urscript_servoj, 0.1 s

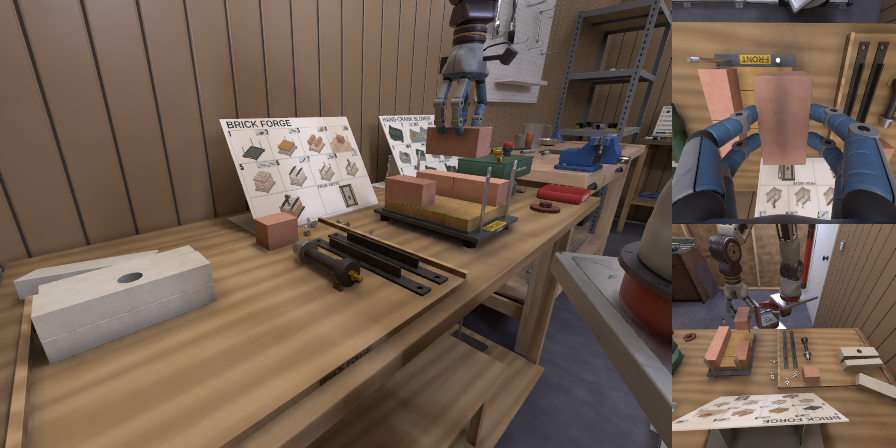R joints 64 18 112 0 50 -125, 473 -434 1067, 0 0 -100, 48 88 0, 50, tips 18 -33 146, 18 33 146, -18 33 147, -18 -34 146. Torso joints 457. Base. Camera 501 288 1096, 30 -89 -34, -95 -32 -1
servoj([1.1155, 0.3127, 1.9515, 0.0039, 0.8745, -2.1865])
rq_move(153)
set_thumb([0.018, -0.033, 0.146])
set_index([0.018, 0.033, 0.146])
set_middle([-0.018, 0.033, 0.147])
set_ring([-0.018, -0.034, 0.146])
set_torso([0.457])
set_base([0.000, 0.000, 0.0000])

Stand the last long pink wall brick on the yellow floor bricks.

servoj([1.1257, 0.3191, 1.9382, -0.0049, 0.8804, -2.1664])
rq_move(184)
set_thumb([0.018, -0.005, 0.136])
set_index([0.018, -0.010, 0.128])
set_middle([-0.018, -0.010, 0.128])
set_ring([-0.018, 0.008, 0.129])
set_base([0.000, 0.000, -0.0001])
